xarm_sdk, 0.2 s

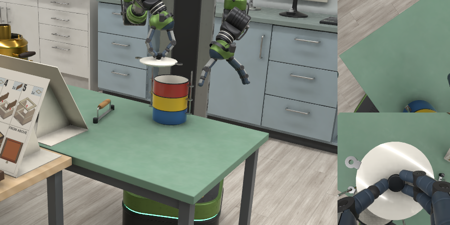R 498 -20 282, 36 5 -93, 25 -97 5, 14, tips 0 -14 144, 12 17 146, -12 17 146. L 539 221 202, 31 17 -93, 48 -88 0, 126, tips 0 88 137, 12 -87 139, -12 -87 138. Base. Camera 2219 285 670, -93 -14 -33, -17 98 5
right.set_servo_cartesian([497.9, -20.1, 281.5, 177.0, -21.2, 15.4])
right.set_gripper_position(96)
right.move_thumb(0.0, -14.5, 143.6)
right.move_index(11.5, 16.6, 145.8)
right.move_middle(-11.5, 17.0, 146.0)
left.set_servo_cartesian([538.6, 220.5, 201.5, 179.9, -20.8, 28.5])
left.set_gripper_position(850)
left.move_thumb(0.0, 87.8, 137.5)
left.move_index(11.5, -86.8, 138.7)
left.move_middle(-11.5, -87.0, 138.3)
base.move(0.0, 0.0, 0.0)

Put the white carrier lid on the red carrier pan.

right.set_servo_cartesian([485.6, -13.4, 281.4, 177.1, -21.3, 15.1])
right.set_gripper_position(1)
right.move_thumb(0.0, 11.9, 129.2)
right.move_index(11.5, -7.5, 134.8)
right.move_middle(-11.5, -8.0, 134.0)
left.set_servo_cartesian([538.8, 220.3, 201.5, 179.9, -20.8, 28.5])
left.move_thumb(0.0, 88.3, 137.4)
left.move_index(11.5, -86.5, 138.7)
left.move_middle(-11.5, -87.7, 138.1)
base.move(0.1, -0.1, 0.0)
